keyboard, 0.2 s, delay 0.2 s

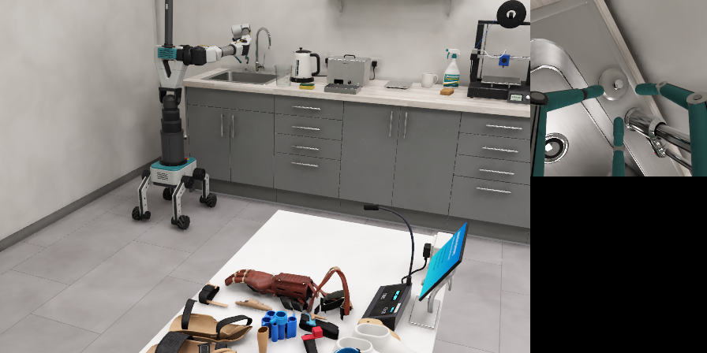R -162 667 4434, 17 86 48, 96 -25 10, 50, tips 0 -30 200, 28 16 200, -28 16 200. Base. Camera 930, 0 35 94, 100 0 0

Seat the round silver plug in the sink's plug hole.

> x20 thumb 0 4 -1 index 2 1 0 middle -2 1 0
